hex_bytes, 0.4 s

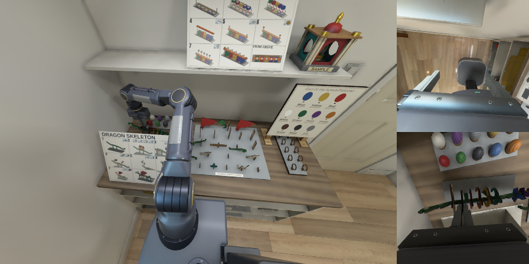R -339 595 573, 0 100 0, 98 0 -19, 3. L -449 438 -223, 0 100 0, 7 0 100, 110. Base. Head -86 49. Camera 761, 0 76 65, 100 0 0

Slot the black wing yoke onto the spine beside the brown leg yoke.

7F37FA8957FE7FF7F2FFF800800800800800800000800800800800800
